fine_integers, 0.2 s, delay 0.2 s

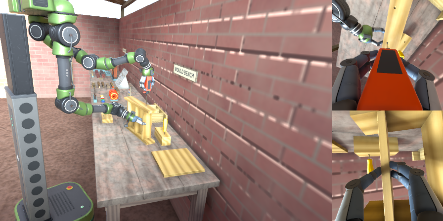R 575 -285 151, 86 -14 -50, 16 99 0, 11, tips 0 -18 144, 12 10 146, -12 11 146. L 590 -292 414, 0 0 -100, 100 0 0, 35, tips 0 26 144, 12 -26 146, -12 -26 146. Base. Camera -316 -1448 745, 66 68 -31, 74 -67 8
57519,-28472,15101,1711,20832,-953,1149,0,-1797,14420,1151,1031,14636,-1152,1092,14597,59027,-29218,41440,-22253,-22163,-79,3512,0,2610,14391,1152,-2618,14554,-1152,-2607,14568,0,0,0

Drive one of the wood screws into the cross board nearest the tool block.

57535,-28624,15004,1577,20905,-951,0,0,1210,12719,1151,-1561,13238,-1151,-1502,13200,58931,-29107,40046,-22254,-22075,-72,2049,0,-631,12858,1151,34,13653,-1152,42,13658,2,-4,-1
